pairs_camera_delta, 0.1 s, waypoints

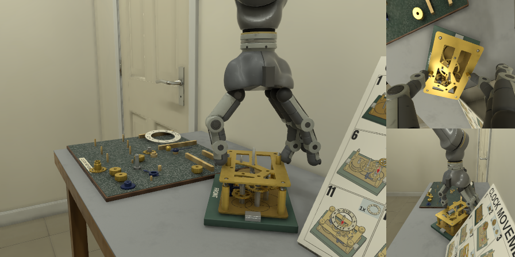R 110 42 575, 1 98 21, 99 -3 10, 96, tips 0 -63 176, 30 108 170, 0 56 178, -30 94 176. Base. Camera 267, 1 -97 -22

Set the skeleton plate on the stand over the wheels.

position x=+0 y=+9 z=+2 rotation rx=+0.0 ry=+0.0 rz=-0.1 grip=-14 thumb thumb_x=+0 thumb_y=+17 thumb_z=+0 index index_x=+0 index_y=+0 index_z=+0 middle middle_x=+0 middle_y=-23 middle_z=-2 ring ring_x=+0 ring_y=+0 ring_z=+0 | base forward=+0 left=+0 turn_left=+0.0
